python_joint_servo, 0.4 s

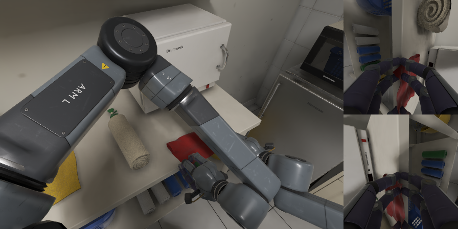R joints 49 74 -93 129 3 -20 -121, 558 -88 7, 57 57 -59, -42 -41 -81, 0, tips 22 -7 177, 22 7 178, -22 10 177, -22 -9 178. L joints 99 -2 -124 108 -114 104 158, 434 38 8, 57 57 -59, 42 42 81, 0, tips 22 6 177, 22 -8 178, -22 -9 177, -22 10 177. Torso joints 665. Head 14 47. Camera 127 19 606, 66 17 -73, 25 -97 0
right.servo_j([0.859, 1.291, -1.629, 2.244, 0.052, -0.345, -2.116])
right.gripper.move(0.000)
right.move_thumb(0.022, -0.007, 0.177)
right.move_index(0.022, 0.007, 0.178)
right.move_middle(-0.022, 0.010, 0.177)
right.move_ring(-0.022, -0.009, 0.178)
left.servo_j([1.723, -0.043, -2.160, 1.890, -1.984, 1.824, 2.757])
left.gripper.move(0.000)
left.move_thumb(0.022, 0.006, 0.177)
left.move_index(0.022, -0.008, 0.178)
left.move_middle(-0.022, -0.009, 0.177)
left.move_ring(-0.022, 0.010, 0.177)
torso.move(0.665)
head.move(0.249, 0.821)

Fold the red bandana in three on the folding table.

right.servo_j([1.205, 1.212, -1.755, 2.332, 0.672, -0.678, -2.472])
right.move_thumb(0.022, 0.003, 0.173)
right.move_index(0.022, -0.007, 0.171)
right.move_middle(-0.022, -0.003, 0.172)
right.move_ring(-0.022, 0.008, 0.171)
left.servo_j([1.795, 0.186, -2.072, 2.005, -1.926, 1.668, 2.623])
left.move_thumb(0.022, -0.004, 0.173)
left.move_index(0.022, 0.006, 0.172)
left.move_middle(-0.022, 0.005, 0.171)
left.move_ring(-0.022, -0.005, 0.171)
